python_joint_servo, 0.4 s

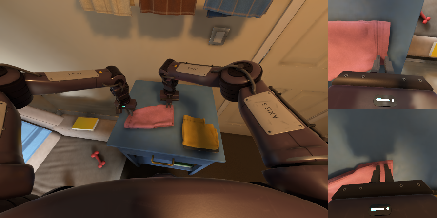R joints 92 2 -115 54 -70 16 -34, 588 -42 18, 0 0 -100, -4 -100 0, 12. L joints 99 35 -120 87 -66 8 134, 525 205 20, 0 0 -100, 14 99 0, 12. Torso joints 687. Base. Camera 130 0 590, 60 -1 -80, -2 -100 0
right.servo_j([1.602, 0.041, -2.015, 0.934, -1.219, 0.282, -0.592])
right.gripper.move(0.012)
left.servo_j([1.724, 0.609, -2.086, 1.523, -1.145, 0.145, 2.347])
left.gripper.move(0.012)
torso.move(0.687)
base.move(0.000, 0.000, 0.000)

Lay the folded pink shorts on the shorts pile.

right.servo_j([1.671, 0.052, -2.010, 0.986, -1.254, 0.318, -0.565])
left.servo_j([1.793, 0.633, -2.059, 1.594, -1.211, 0.163, 2.382])
torso.move(0.681)
